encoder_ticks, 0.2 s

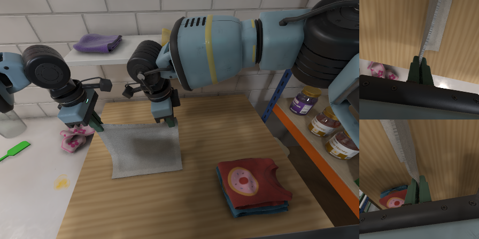R joints 128 4 -111 83 -76 84 -16, 497 -15 1041, 10 -20 -97, 99 -1 10, 4. L joints 123 46 -104 104 98 -75 -35, 500 204 1039, 10 -13 -99, -99 2 -11, 3. Torso joints 470. Base. Head -6 45. Camera 152 -8 1393, 71 -7 -70, -10 -100 0
3508,2094,782,2990,1187,3000,1872,4,3450,2569,862,3234,3168,1194,1653,3,470,0,0,2048,1984,2557

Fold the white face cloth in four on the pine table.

3482,2081,769,2951,1167,2986,1849,6,3426,2554,857,3204,3143,1213,1640,1,470,0,0,2048,1984,2557
